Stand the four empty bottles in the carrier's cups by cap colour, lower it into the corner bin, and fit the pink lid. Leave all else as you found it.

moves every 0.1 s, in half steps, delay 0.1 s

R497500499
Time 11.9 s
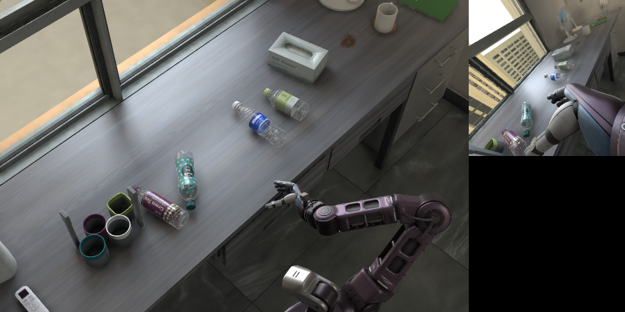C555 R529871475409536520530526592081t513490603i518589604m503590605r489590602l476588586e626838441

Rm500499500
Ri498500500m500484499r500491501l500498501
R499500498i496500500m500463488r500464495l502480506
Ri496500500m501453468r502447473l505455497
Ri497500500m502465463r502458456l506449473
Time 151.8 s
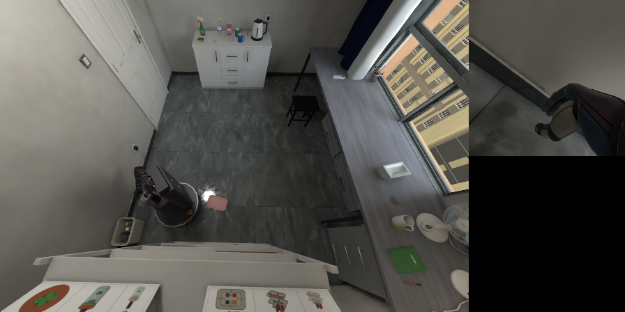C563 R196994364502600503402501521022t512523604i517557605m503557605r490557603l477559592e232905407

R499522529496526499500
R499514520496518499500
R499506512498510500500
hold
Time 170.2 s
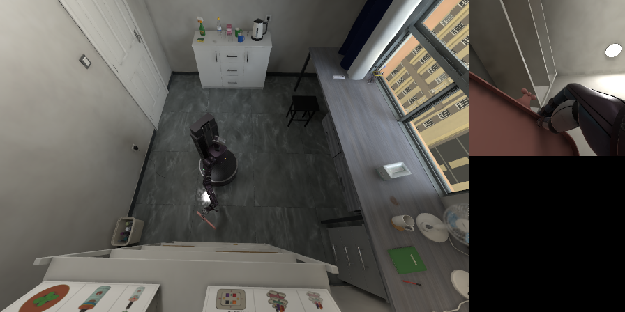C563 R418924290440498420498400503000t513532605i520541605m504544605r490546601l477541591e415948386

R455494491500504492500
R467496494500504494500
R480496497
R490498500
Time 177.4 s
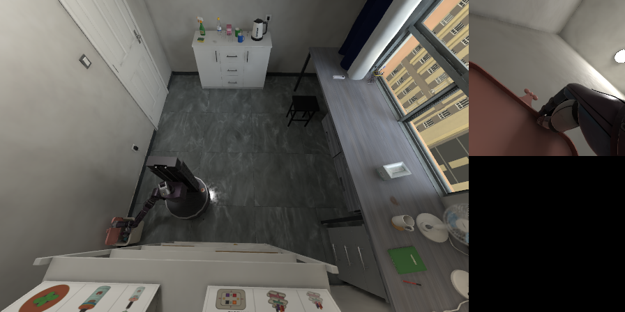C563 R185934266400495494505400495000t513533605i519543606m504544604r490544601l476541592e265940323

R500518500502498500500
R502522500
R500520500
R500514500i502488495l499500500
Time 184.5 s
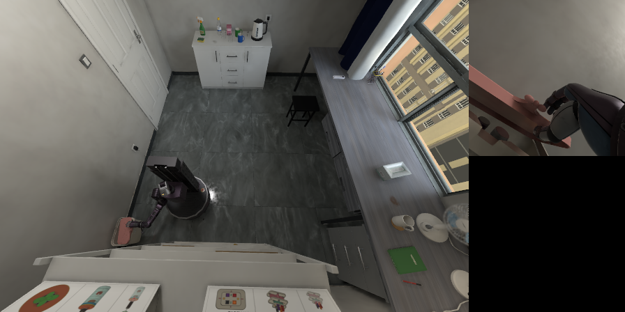C563 R215958268416554500446416500030t513518605i518561605m503560605r490561602l477563592e293954331

R518534500499500506500
R516532500499500504500
R521526499501500504500t500499500
R532518498e526504496
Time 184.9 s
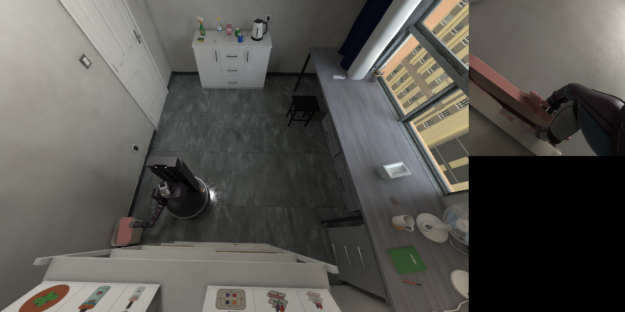C563 R219966268413550500450413500029t513519604i518561605m503560605r490561602l477563592e294954331

R540510496500500498500
R547500493500500490500
R546490491500500482500
R542480488500502473500
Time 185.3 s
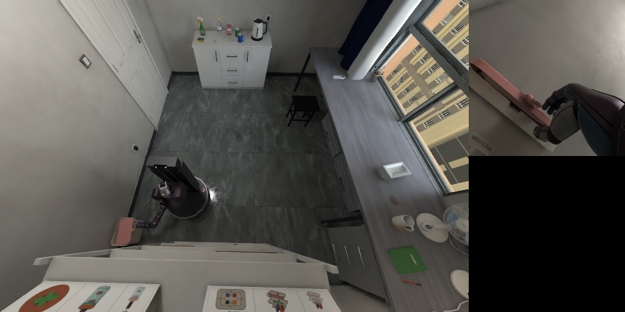C563 R226967268414551500449414499030t513518604i518561605m503560605r490561602l477563592e300955331

R533474485499502471500
R526476486499500473500
R519484490500498482500
R510492494
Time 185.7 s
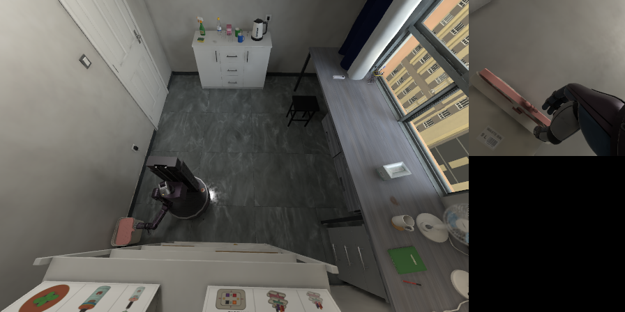C563 R233964265425567500433425500030t513518604i518561605m503560605r490561602l477563592e308955328

R502496499500500498500
hold
hold
R497502495500500510500t500503500i500497500m500496500r500496500l500496500
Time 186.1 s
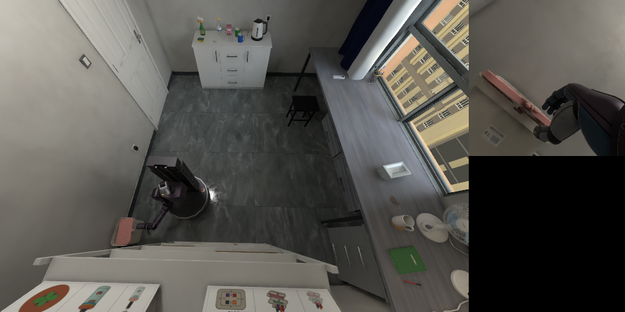C563 R235963264428570500430428500030t513518604i518561605m503560605r490561602l477563592e309955328

R494504490499500522500t500504500i500495500m500495500r500494500l500495500
R489508487500500533500i500495500m500495500l500495500
R487508484499498537500t500503500i500495500m500495500r500494500l500495500
R483508485499498537500t500503500i500495500m500495500r500494500l500495500
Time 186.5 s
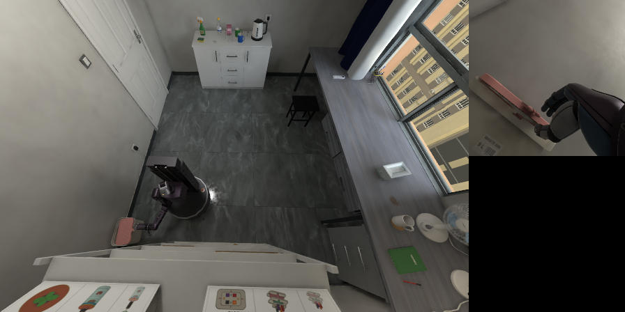C563 R233964262418557500443418500021t513522604i518556605m503555605r490556602l477558592e306955327

R481508485500500533500i500495500m500495500r500494500l500495500
R476508488500500527500t500503500i500495500m500495500r500494500l500495500
R477506492500500518500t500503500i500495500m500495500r500494500l500495500
R484502496t500504500i500495500m500495500r500494500l500495500
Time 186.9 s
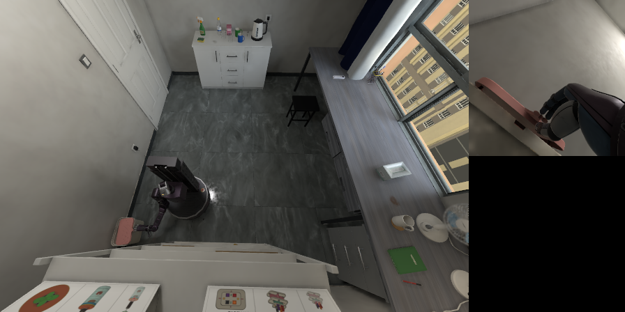C563 R229965260408540500460408500013t513524604i518550605m503550605r490549603l477552592e299954324

R494500499t500504500i500494500m500501500r500495499l500495500
R498492493t500504501i500494500l500495500
R499486487t499504501i500499500
R498486483
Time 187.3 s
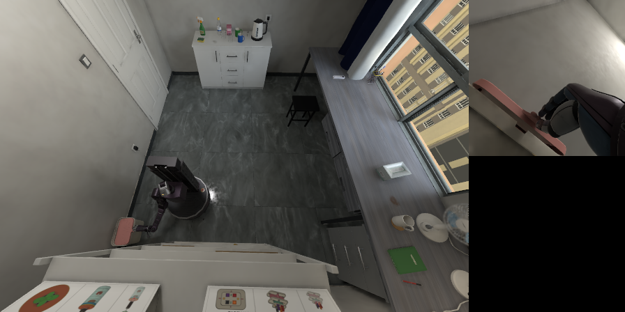C563 R227964259407536500464407500006t513528605i518544606m503549605r490542602l477545592e297953322

R497496481t500505498i499496499m500498500r500497500l500497500
R487514486500500502500t501508497i499494498m500496499
R479528495499500504500t501509497i499493498m500494499r500501500l500501500
R477524500l500502500
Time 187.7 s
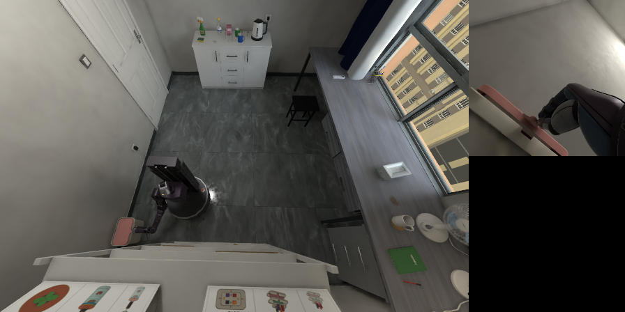C563 R225965256406535500465406500000t512534604i517542605m503546605r490540602l477542592e296952318

R479512501t501504499i500494498m500498500r500498500l500499500
R483510502l500496500
R483510502t501504498i500493497m501496498
R483508502t501505498i499494498m501496498r500502500l500499500
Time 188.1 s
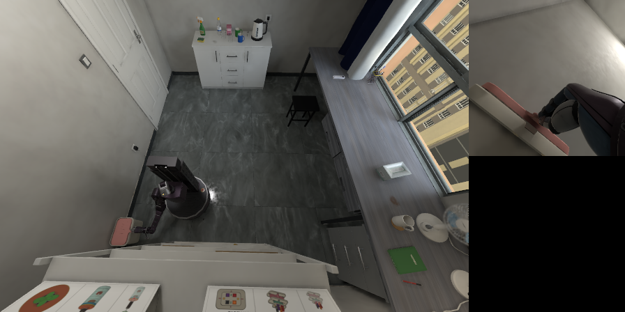C563 R221967256406534499466406500000t512535604i518542605m503545605r490539602l477541592e293951316

R488500499t501506498l500503500
R492500500r500503500l500504500
R496502499
R498504500t502506498
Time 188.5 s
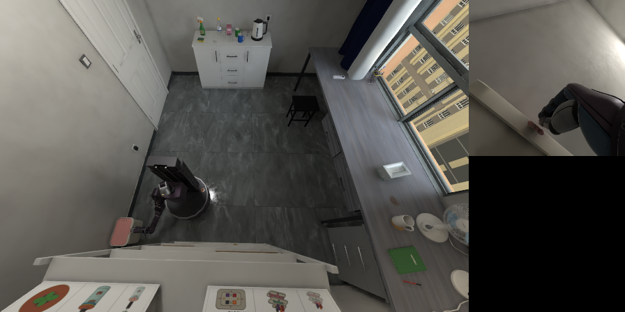C563 R219968256406535500465406500000t512535603i517541605m504543604r490541602l477543592e291950315

R502506500
Rt502503499i500497499m499500500
Rt501502499i500498499
hold
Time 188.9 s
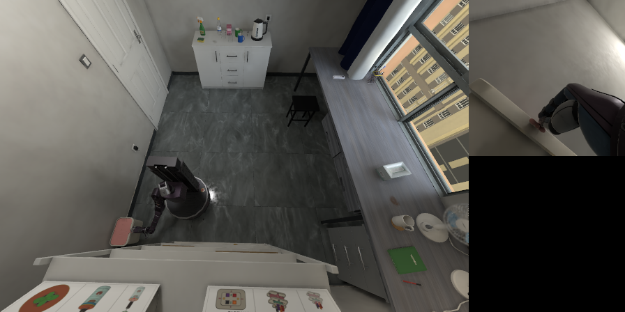C563 R219969256406535499465406500000t512534603i517541605m503543604r490542602l477544592e291950314

hold
R494472500502500492500t501502500
R484448500502500484500
R461450499500500473500m501500500
R440474500500500467500
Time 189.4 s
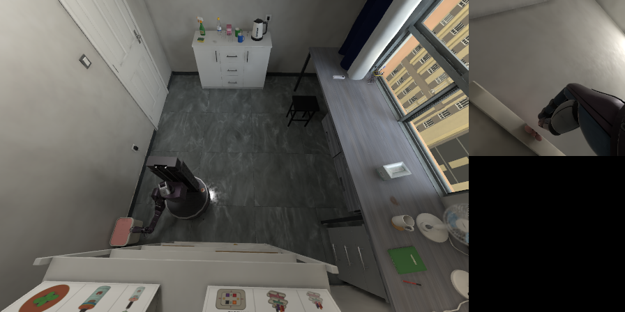C563 R217964256408540500460408500000t511533604i517540605m503543604r490542602l477544592e291951317

R428490499499500465500i501500500
R426496500499498463500
R428498500501498463500
R434502500500500467500t501503499
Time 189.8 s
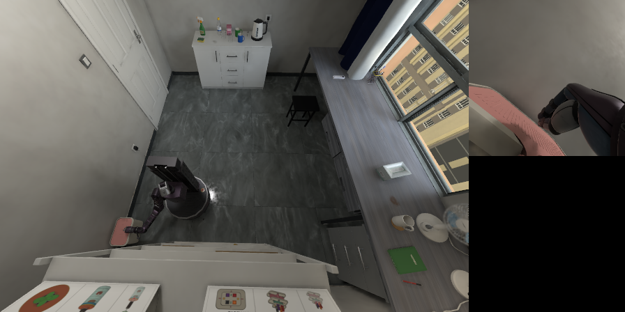C563 R204962255421561500439421500000t511533604i518540605m504543604r490542602l477544592e287949315

R442502500499500473500
R459500500499500479500
R477498500501500488500
hold
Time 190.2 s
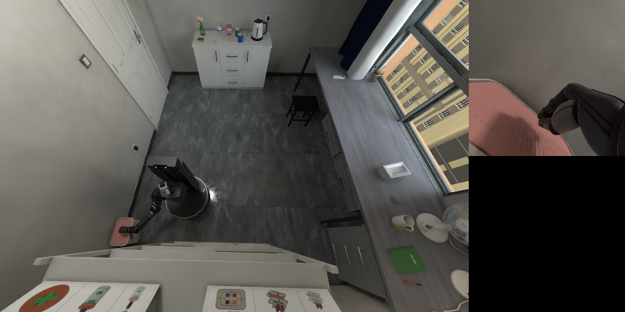C563 R193963255434575499425434500000t511533604i518540605m504543604r490542602l477544592e281945310

hold
hold
R502502500
R502506500
R502510500t501503499
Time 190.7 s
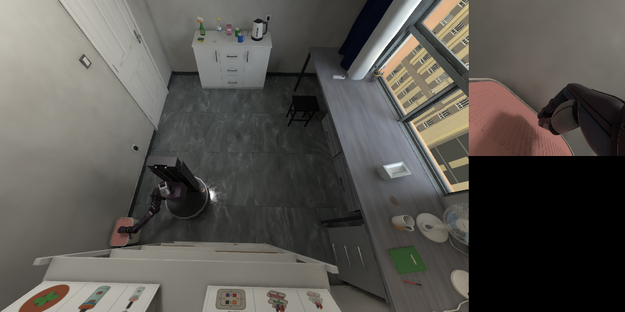C563 R192963255436576500424436499000t511533604i518540605m504543604r490542602l477544592e280944310

R502510500
R502510500
R501510502
R501512502
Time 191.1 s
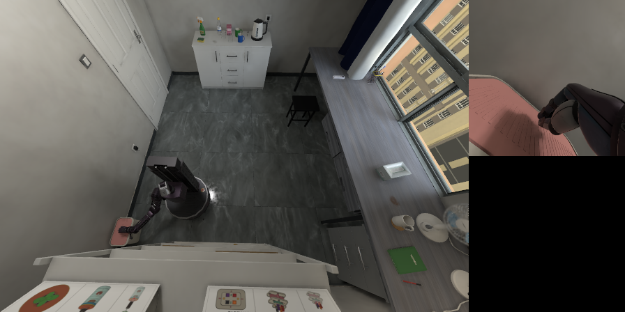C563 R192965255436576500424436499000t511533604i518540605m504543604r490542602l477544592e280944310

R502512500i499500500
R502510500
R504510501
R504510501
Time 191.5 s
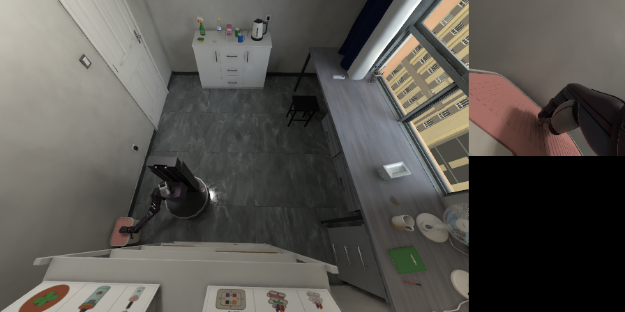C563 R192968255436576500424436499000t511533604i518541605m504543604r490542602l477544592e280944310

R502512500i500498499
R501512502t502504499i500496498m500499500
R500500500t502504499i500495498m500498500
hold
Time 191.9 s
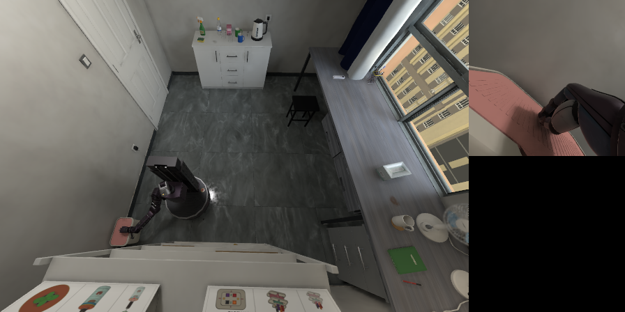C563 R193969256435576499424435500000t511537602i518542605m504544605r490542602l477544592e281944310

hold
R500500502t502504498i500497499m500498499
Ri500498499
Rt501504498
R500498500t501503498
R501476502500502500500t501498500i500504501m500503500r499505501l499504501
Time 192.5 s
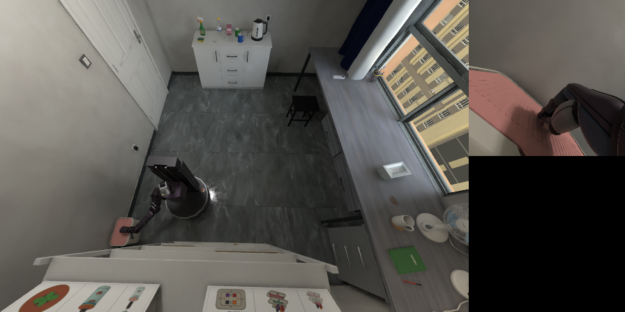C563 R193969256436576500424436499000t511536602i519540605m504543605r490542602l477544592e281944310

R506448501t500484502i501517503m499514501r499517502l498513502
R519424507t500474502i502528503m500525502r500526501l500524501
R534412511500500498500t500475501i501527501m500519500r501519499l502519500
R551412519t501484500i499519498m500514499l501514498
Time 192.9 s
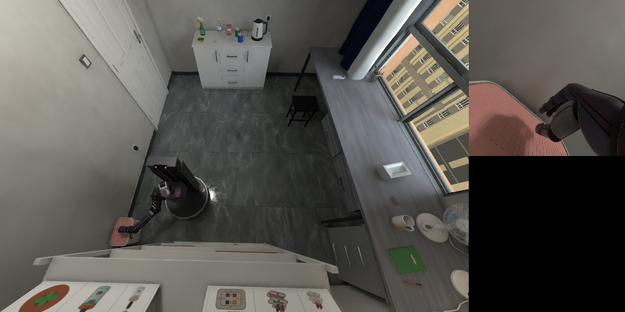C563 R195958256436577500423436500029t511517605i520557609m503561606r489562604l475562594e282945310

R561414521499502496500i498510497r500506499l501507498
R564422524t501498500i499504498m500504500l500505499
R560430523500500498500
R551444519500500498500t500501500
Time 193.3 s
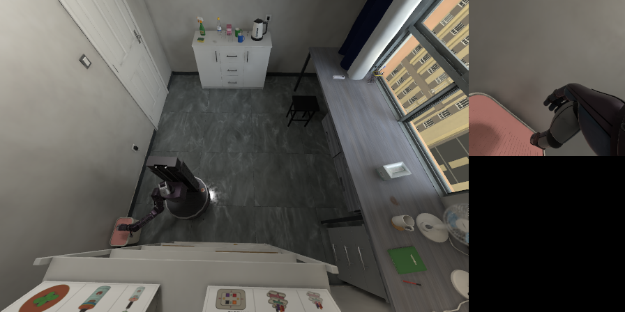C563 R205943260438578500422438501051t512507604i518571606m503570605r490570602l477572592e289948311

R540456514i499500500
R525472508e504500499
hold
hold
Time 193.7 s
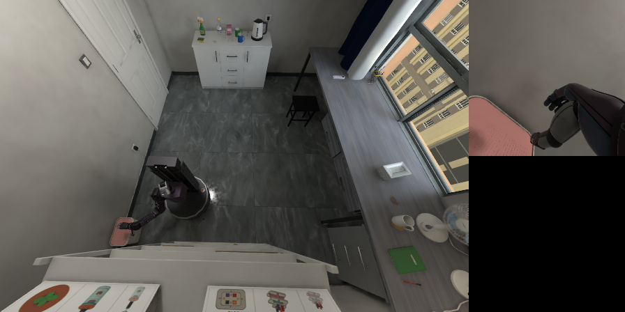C563 R214934264438579500421438501051t512508604i517571606m503570605r489571602l477573592e293949311

hold
hold
hold
hold
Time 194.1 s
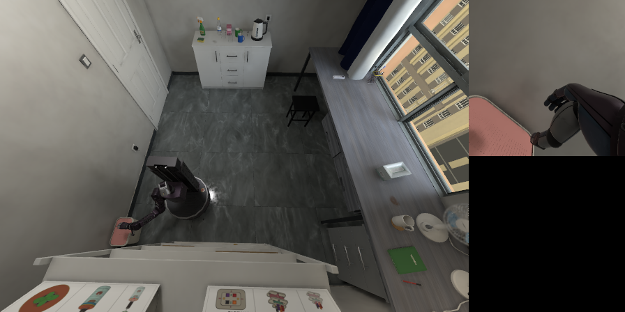C563 R214934263438579500421438501051t512508604i517571606m503570605r489571602l477573592e293949312

hold
hold
hold
hold
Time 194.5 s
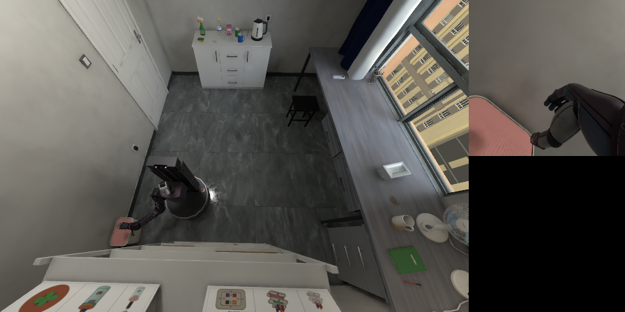C563 R214934263438579500421438501051t512508604i517571606m503570605r489571602l477573592e293949312

done
